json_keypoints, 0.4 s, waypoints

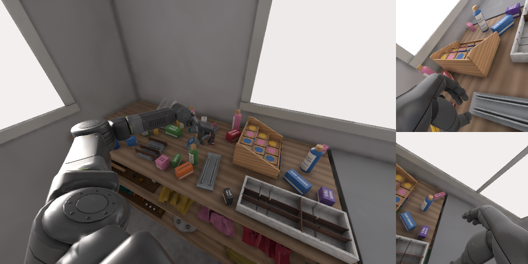R 572 -164 448, 0 0 -100, 100 0 0, 96, tips 15 -12 123, 21 106 124, 4 106 125, -13 107 122, -28 104 102. L 509 410 153, 5 -2 -100, -91 42 -5, 21, tips 15 -29 124, 24 -64 126, 6 -65 125, -10 -40 66, -21 -39 60. Base. Head 42 36. Camera 65 60 641, 59 54 -60, 67 -74 -1
{"right": {"points": [571.6, -163.7, 567.8, 513.7, -163.6, 447.8, 629.7, -163.6, 447.8], "thumb": [14.9, -12.0, 123.1], "index": [21.1, 105.6, 124.2], "middle": [3.9, 106.3, 125.3], "ring": [-12.5, 106.7, 121.6], "little": [-28.1, 104.4, 102.2]}, "left": {"points": [503.4, 413.3, 272.8, 490.6, 418.8, 151.9, 527.5, 401.9, 154.1], "thumb": [14.9, -29.0, 124.3], "index": [23.6, -64.4, 125.7], "middle": [6.1, -64.7, 125.1], "ring": [-9.6, -40.0, 66.1], "little": [-21.2, -38.9, 59.9]}, "base": [0.0, 0.0, 0.000], "head": [0.732, 0.630]}

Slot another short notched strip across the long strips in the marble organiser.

{"right": {"points": [571.5, -163.8, 567.8, 513.5, -163.8, 447.8, 629.5, -163.7, 447.8]}, "left": {"points": [474.2, 560.5, 282.7, 462.8, 562.6, 161.5, 502.5, 556.6, 164.4], "thumb": [15.0, -28.9, 124.3], "index": [23.6, -64.5, 125.7], "middle": [6.1, -64.8, 125.1], "ring": [-9.7, -39.9, 65.5], "little": [-21.0, -39.0, 59.9]}, "base": [0.0, 0.2, 0.000]}
